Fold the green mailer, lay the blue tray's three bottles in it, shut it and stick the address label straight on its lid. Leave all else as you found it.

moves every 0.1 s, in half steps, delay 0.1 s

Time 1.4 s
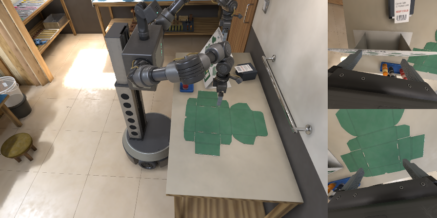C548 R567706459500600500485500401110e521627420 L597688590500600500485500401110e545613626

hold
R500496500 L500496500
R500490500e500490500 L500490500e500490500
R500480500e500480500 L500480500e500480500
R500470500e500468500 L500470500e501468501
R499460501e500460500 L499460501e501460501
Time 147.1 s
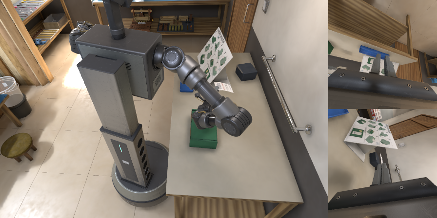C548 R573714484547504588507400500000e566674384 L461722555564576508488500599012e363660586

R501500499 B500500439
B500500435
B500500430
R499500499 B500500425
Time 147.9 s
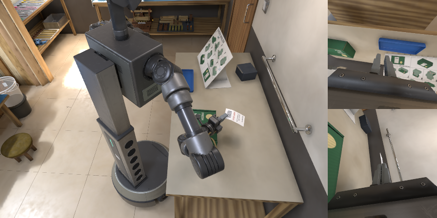C548 R573715425580504560507400497000e524674337 L501722537562576480531500595012e426660606

B500500415
B500500416
B500500417
B500500419
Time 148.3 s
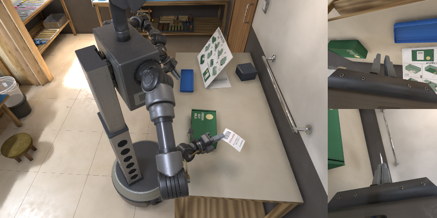C548 R561715392593504538506400496000e491674319 L519722518554576465554500584012e464660605

B500500421
B500500425
B500500430
B500500433
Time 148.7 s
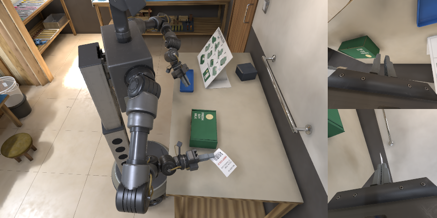C548 R543715366599504516505400494000e459674311 L532722499545576454572500570012e497660595

L500498503 B500500438
B500500445
B500500450
R501500501 B500500457
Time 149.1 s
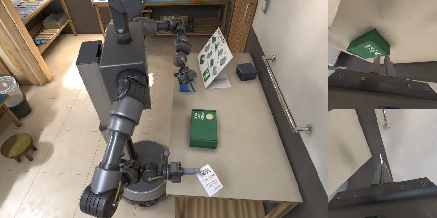C548 R526715350600504499504400494000e434674310 L538722482537576447582500557012e520660583

B500500464
B500500472
R501498501 B500500479
B500500487
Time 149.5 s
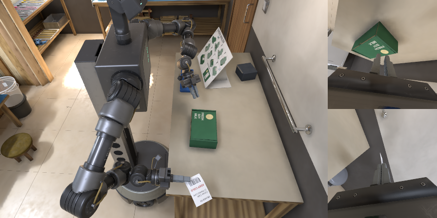C548 R517715342599504490503400493000e421674311 L540722473532576444587500549012e531660576

L500500503
R501500501
hold
hold
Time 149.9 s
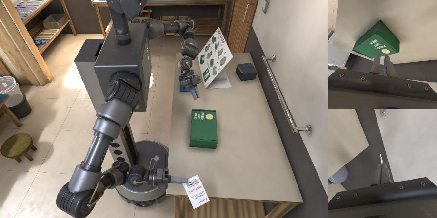C548 R516714342599504489503400494000e420674311 L540722473531576443588500548012e532660575

hold
R510504543501484501500
R524508585501470501500
R529510611503462503500
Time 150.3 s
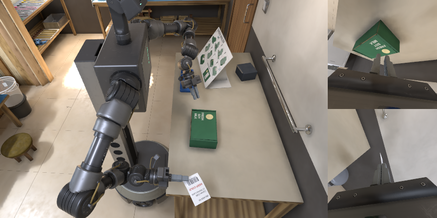C548 R518715350600504498504400493000e421675311 L540722473531576443588500548012e532660575

R529510614503460503500
R526510614503458503500
R526510611503458503500
R524512612503458503500
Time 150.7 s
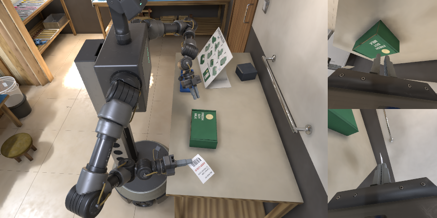C548 R523717372597506524507401493000e427680312 L540722473531576443588500548012e532660575

R524510612501458504500
R524510615501458504500
R524510612503458503500 L503500494500502500500
R522512612503458503500 L516500465496514498500
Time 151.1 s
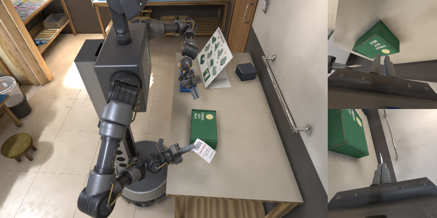C548 R528719394586507550511401494000e435687313 L540722473531576443588500548012e533660575

R522512609501458504500 L534500431493528498500
R522510609501458504500 L543502412492534497500
R523512608501458504500e580542523 L546504409496536498500
R519522598501466504500e573544533 L546512418508534500500
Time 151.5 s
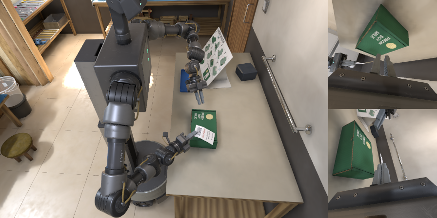C548 R533721415570508571514401497000e448695318 L547723458519573435596500529012e538662565

R516534587501474501500 L548518426523532503500
R511546567501484501500 L547526436535526505500
R507548545 L542526449539520507500
R502534526 L528516468528512503500
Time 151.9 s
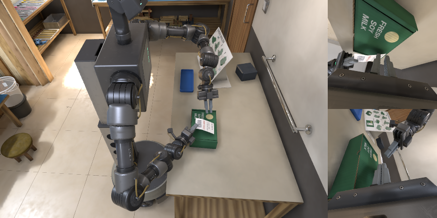C548 R535729429561507579515401497000e456704326 L557727445505585448600500510012e550654541

R500514511
hold
L498498504500500500500
hold
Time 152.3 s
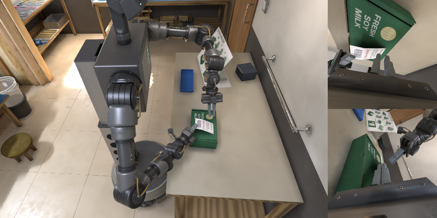C548 R535731431560508579515401498000e456706328 L558728444504588453600500508012e551652536

hold
hold
hold
R499498499 L497500500
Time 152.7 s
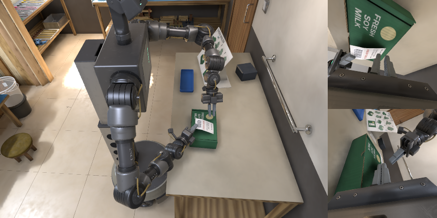C548 R535731430560508579516401498000e456706328 L558728443503588453600500508012e551652535

L497500500
R500500497
hold
hold
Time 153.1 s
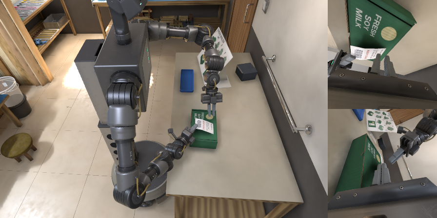C548 R535731430560508579516401498000e456705327 L558728443503588453600500508012e551652535

hold
R500512500 L496516473
R499524499 L491532445
R496532498 L487544426
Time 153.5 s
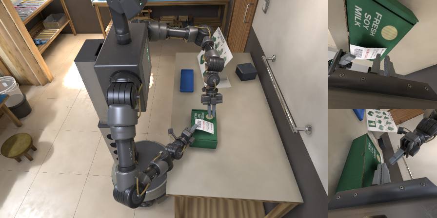C548 R535733430560508579516401498000e456706328 L557731438503588453600500508012e551655530

R494528497 L490542429
R494518500 L491540450
L496532473
L497524491
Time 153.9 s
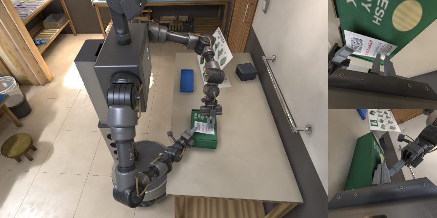C548 R534737429560507579515401498000e455707329 L555739427503588453600500508012e550660520

R500500500499500501513 L499520499
R500500500 L500512500
hold
hold
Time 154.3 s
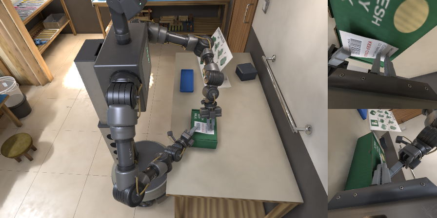C548 R534737430560508579516401498013e456707329 L556740427504588453600500508012e550661519

R499502499500500500500
R493500490
R486498480
R478498468
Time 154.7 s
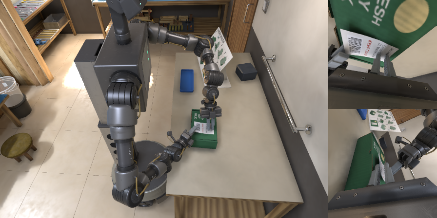C548 R533736428560508579515401498013e454706328 L556740427504588453600500508012e550662519

R471496461 L497508500
R462494445 L489496503
R453488434500500500540 L476486504
R466474433500500500540 L463484505500502500500e504486504
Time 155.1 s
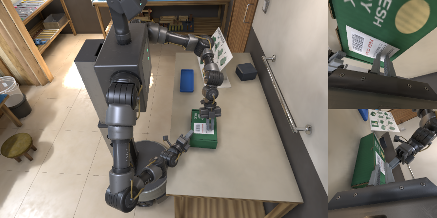C548 R526735418560508579516401498018e449698320 L554739427503588453600500508012e550661520

R489460442500500500540 L456492506e501494504
R505454448501500499539 L464506506
R511456448 L479514504
R511456448 L489518503
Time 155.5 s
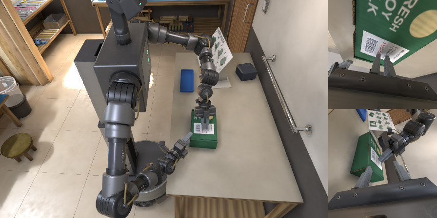C548 R525727407560508579516401498072e448686311 L547739428503588453600500507012e550661521

R508454448500500500500 L493516501
R507454449 L497510500
R507456449
R510454449 L499510501501500501500
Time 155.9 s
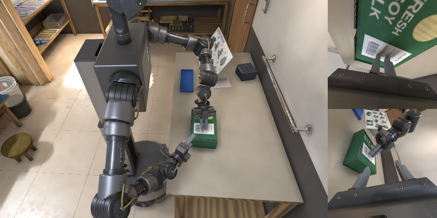C548 R527718397560508579516401498072e449674304 L546740428504588453600499507013e550662521

R511458451 L496508501
R508472468 L489496503
L476484504
L463482505
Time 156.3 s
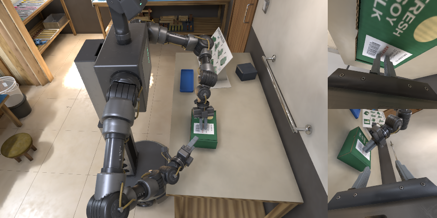C548 R528712390560508579516401498072e450665301 L544739429503588453600500507012e550662521

R499498501 L456492506
L463506505
R500500500 L477514502
L490518501
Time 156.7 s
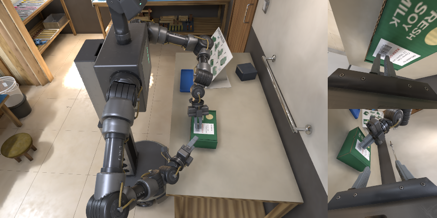C548 R528712390560508579516401498072e450665301 L537739430503588453600500507012e550663521

L496516501
L499510501
hold
L499508501
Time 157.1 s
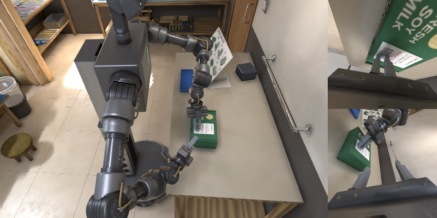C548 R528712390560508579516401498072e450665301 L537741430504588453600500507012e549664521

L497502503501500501540
L500474508501500501540
L502440520501500501540
L512430544500500500540
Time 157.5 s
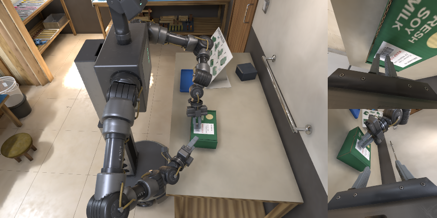C548 R528712390560508579516401498072e450665301 L537736431503588453600500507030e550661522

L517444570500500500540
L519458587500500500527
L521460588
L519462590
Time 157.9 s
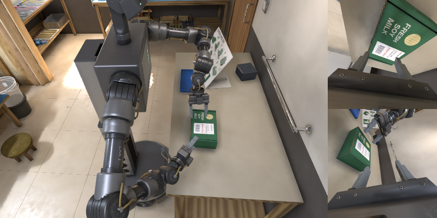C548 R528712390560508579516401498072e450665301 L540726446504588453600500508071e551653538

L521462588
L521462588e478458593
L521462588
L521462588
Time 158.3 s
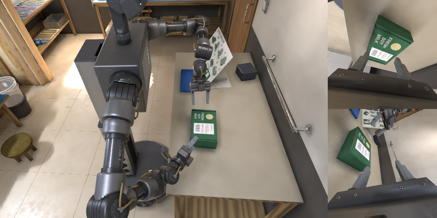C548 R528712390560508579516401498072e450665301 L544718464504588453600500508071e546645557

L518466582
L513478554
hold
hold
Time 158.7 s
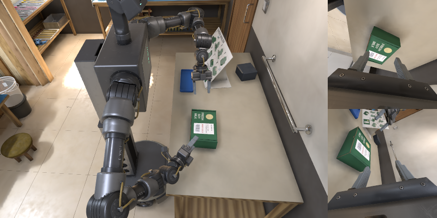C548 R528712390560508579516401498072e450665301 L547713476504588453600500507071e541641568

hold
hold
hold
L500500503
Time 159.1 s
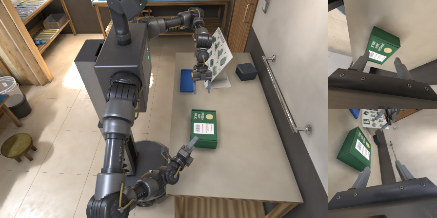C548 R528712390560508579516401498072e450665301 L547714475504588453600500507071e541641568

R499500501
hold
hold
hold
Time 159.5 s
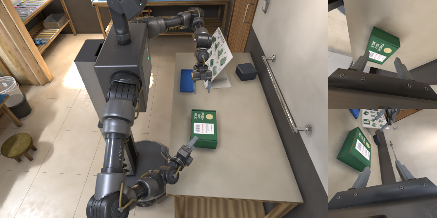C548 R528712390560508579516401498072e450665301 L547714475504588453600500507071e541641568

hold
hold
hold
hold
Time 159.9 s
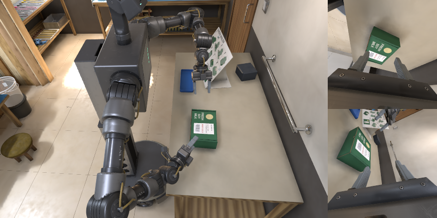C548 R528712390560508579516401498072e450665301 L547714475504588453600500508071e541641568

hold
hold
hold
hold
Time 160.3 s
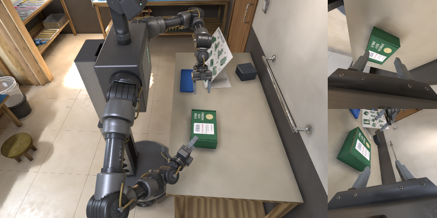C548 R528712390560508579516401498072e450665301 L547714475504588453600500508071e541641568

done
